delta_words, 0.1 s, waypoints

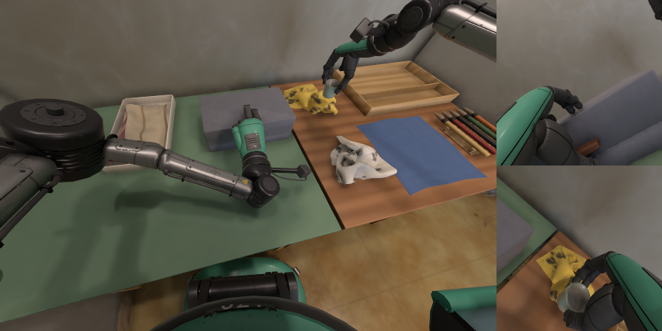R 259 286 475, 0 100 1, -31 -1 95, 37, tips 15 19 124, 24 71 125, 6 72 125, -10 43 56, -22 42 51. L 16 356 355, -9 62 78, 15 78 -60, 78, tips 15 0 125, 24 -93 126, 6 -94 126, -10 -40 66, -21 -39 60. Base. Head -4 44. Camera 424, 1 85 53, 100 -2 0

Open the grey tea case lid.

R tipaway 0 close 15t501508499i500496499m500495499r500500500l500500500 L left 2 up 12 away 2 tipnear 1t500500500i500500500m500500500r500500500l501500500 B500500500 E501500
